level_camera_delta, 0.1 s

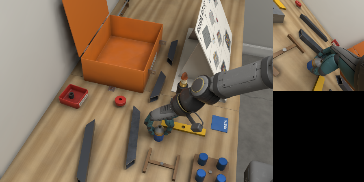R 86 716 534, 0 100 0, -98 0 20, 27, tips 13 18 105, 20 57 106, 5 58 105. Base. Camera 1608, 2 71 70, 100 -3 0

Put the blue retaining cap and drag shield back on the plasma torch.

R500500500500500500499t500499500i500501499m500495500 B500500500
